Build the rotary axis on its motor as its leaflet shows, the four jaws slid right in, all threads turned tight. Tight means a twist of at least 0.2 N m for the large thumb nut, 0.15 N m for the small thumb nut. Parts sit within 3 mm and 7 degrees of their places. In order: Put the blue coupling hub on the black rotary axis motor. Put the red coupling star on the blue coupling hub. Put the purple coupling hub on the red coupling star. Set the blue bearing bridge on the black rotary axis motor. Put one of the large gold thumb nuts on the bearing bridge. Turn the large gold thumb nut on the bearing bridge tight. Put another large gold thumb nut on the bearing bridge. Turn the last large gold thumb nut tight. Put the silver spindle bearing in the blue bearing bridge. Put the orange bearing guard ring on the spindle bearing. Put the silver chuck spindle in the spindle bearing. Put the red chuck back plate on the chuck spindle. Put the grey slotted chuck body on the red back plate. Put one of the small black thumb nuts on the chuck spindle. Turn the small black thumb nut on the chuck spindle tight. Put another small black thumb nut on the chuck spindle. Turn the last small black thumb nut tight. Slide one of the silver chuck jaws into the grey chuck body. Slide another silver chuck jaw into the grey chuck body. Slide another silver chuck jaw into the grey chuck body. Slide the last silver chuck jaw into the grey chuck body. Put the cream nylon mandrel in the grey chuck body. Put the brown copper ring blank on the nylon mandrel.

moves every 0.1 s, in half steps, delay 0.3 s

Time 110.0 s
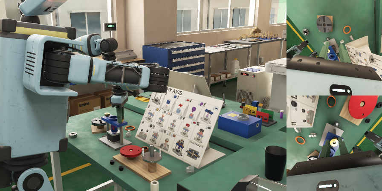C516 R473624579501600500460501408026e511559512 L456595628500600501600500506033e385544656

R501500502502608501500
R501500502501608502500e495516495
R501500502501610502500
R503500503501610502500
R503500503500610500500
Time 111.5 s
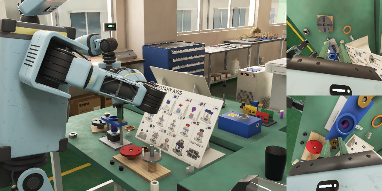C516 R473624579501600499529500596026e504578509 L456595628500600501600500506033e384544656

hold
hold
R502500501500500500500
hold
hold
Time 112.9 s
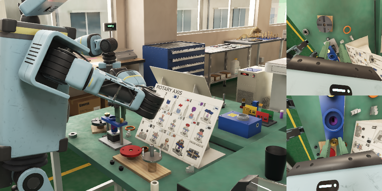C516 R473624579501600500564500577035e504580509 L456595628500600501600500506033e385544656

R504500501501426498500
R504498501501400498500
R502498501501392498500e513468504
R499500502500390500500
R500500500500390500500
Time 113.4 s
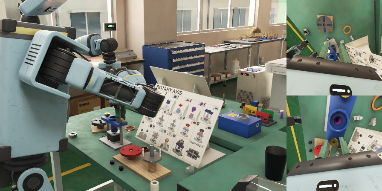C516 R473624579502600500524499597033e505577509 L456595628500600501600500506033e385544656

R500500500498392499500
R500500500501392498500e510472507
R500500500501392498500
R500500500500392500500
R498498499500390500500
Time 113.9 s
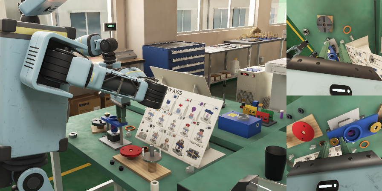C516 R473624579502600500430501572033e508569510 L456595628500600501600500506033e385544656

R498500499498390499500
R500500500499392498500e506474508
R500500500501392498500
R500500500500392500500
R500500500500392500500
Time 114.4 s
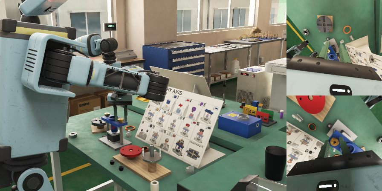C516 R473624579502600500402502479033e510564511 L456595628500600501600500506033e385544656

R500500500501390498500
R498500499501390498500e503476505
R498500499500392500500
R500498500500392500500
R500500500501392498500
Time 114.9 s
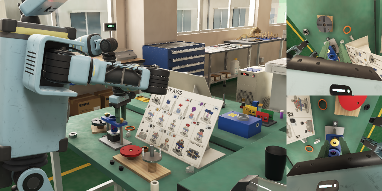C516 R473624579502600500457501410033e511560512 L456595628500600501600500506033e385544656

R500500500501390498500
R500500500500390500500e502480507
R500500500500392500500
R500500500501392498500
R500498500501392498500
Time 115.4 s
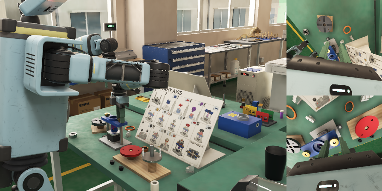C516 R473624579502600500561499421033e511554514 L456595628500600501600500506033e385544656

R500500500500392500500
R500500500500392500500e500482506
R500500500500418500500
R500500500500462500500
hold
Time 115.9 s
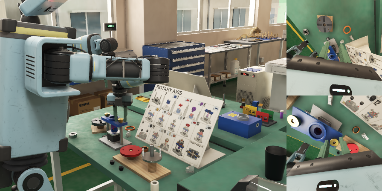C516 R473624579502600500600498509033e512550515 L456595628500600501600500506033e385544656

R500500500500500500486
hold
hold
hold
hold
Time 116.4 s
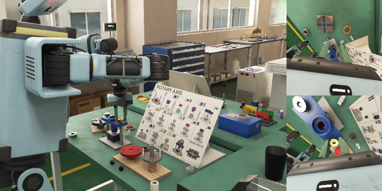C516 R473624579501600500597499526026e512549515 L456595628500600501600500506033e385544656

R500500500500500500493
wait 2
R500500500500544500500
R500500500500590500500
R500500500500608500500
R500500500500608500500e499510496
R500500500499608502500
R500500500499610502500
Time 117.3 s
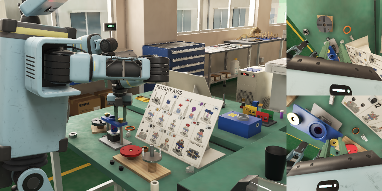C516 R473624579502600500597498474026e511552514 L456595628500600501600500506033e385544656

R500500500500610500500
R500500500500608500500
R500500500501608502500e499512496
R499500502501610502500
R501500502499610502500
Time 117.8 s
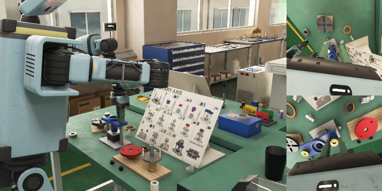C516 R473624579502600500530499405026e511556513 L456595628500600501600500506033e385544656

R501500502500608500504
R501500502500608500500
R501500502502608501500e497514495
R501500502502610501500
R501500502502610501500
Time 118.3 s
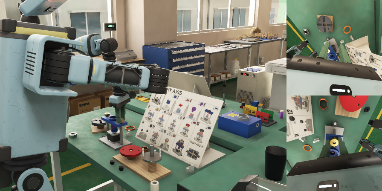C516 R473624579502600500435501424026e510561512 L456595628500600501600500506033e385544656

R501500502502608501500
R501500502501608502500
R503500503499610502500e497516497
R503500503500610500500
R503500503500608500500
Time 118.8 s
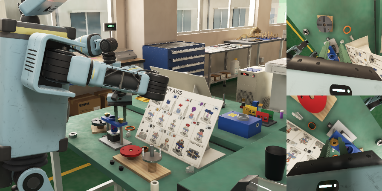C516 R473624579502600500401502514026e509566511 L456595628500600501600500506033e385544656

R503500503502608501500
R503500503502610501500
R503500503502610501500e493520494
R503500503502608501500
R503500503502608501500
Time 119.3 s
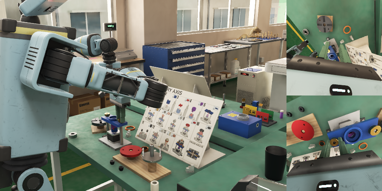C516 R473624579502600500459501591025e507572510 L456595628500600501600500506033e385544656

R503500503502610501500
R503500503502602501500
R505498504502564501500e495512496
R505498504502524501500
hold
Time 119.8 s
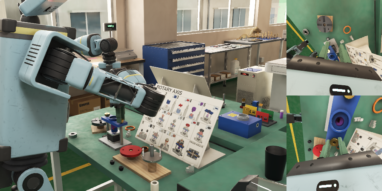C516 R473624579501600500554500584025e504579509 L456595628500600501600500506033e385544656

hold
R502500501500500500500
hold
hold
hold
R500500500500500500500
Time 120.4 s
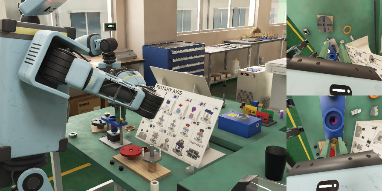C516 R473624579501600500563500578025e504579509 L456595628500600501600500506033e385544656

hold
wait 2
R500500500500498500510
R500500500500500500507
R500500500500500500500
R502500501501470498500
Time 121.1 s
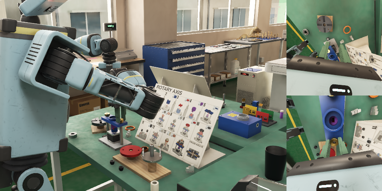C516 R473624579501600500563500578025e504580508 L456595628500600501600500506033e385544656

R503500503501426498500
R501498502501400498500
R502498501501392498500e513468504
R500500500500392500500
R500500500500392500500
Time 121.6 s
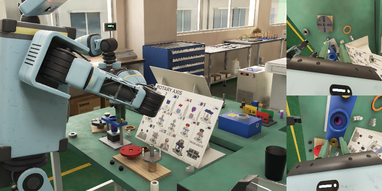C516 R473624579502600500523500597032e505577509 L456595628500600501600500506033e385544656

R499502498500392500500
R500500500501390498500e511472505
R500498500499390498500
R500498500499392498500
R500500500500392500500
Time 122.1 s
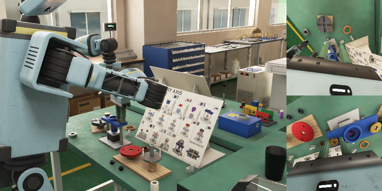C516 R473625579502600501430501571032e508570510 L456595628500600501600500506033e385544656

R500500500500392500500
R500500500500392500500e507474506
R498500499501390498500
R500500500501390498500
R500500500501392498500
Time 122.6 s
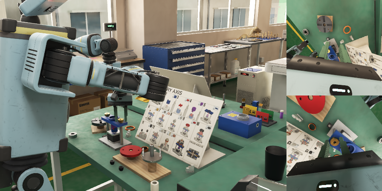C516 R473624579501600500402501479032e510564511 L456595628500600501600500506033e385544656

R500500500500392500500
R498500499498392499500e502476507
R500498500501392498500
R499498502501392498500
R500502500500392500500
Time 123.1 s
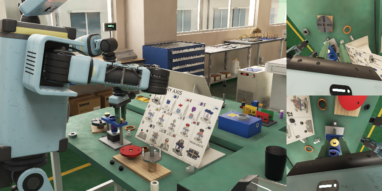C516 R473625579501600500466501406032e511558512 L456595628500600501600500506033e385544656

R500500500500390500500
R501500498501390498500e503480505
R500500500501392498500
R500500500500392500500
R500498500500392500500
